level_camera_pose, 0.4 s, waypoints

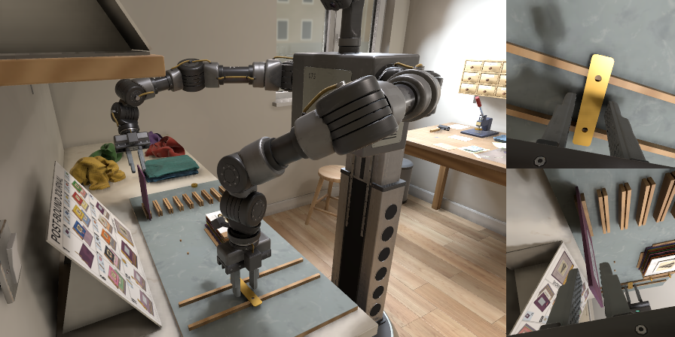R -391 392 1018, 30 78 -54, 88 0 48, 22. L -25 518 591, -1 100 1, 84 0 54, 34. Base. Camera 1371, 0 36 93, 100 1 0
R402598504530578446588500548022 L494630398499600501584500554034 B500500500

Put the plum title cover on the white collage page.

R402598505530578445588500548000 L494630398499600501584500554002
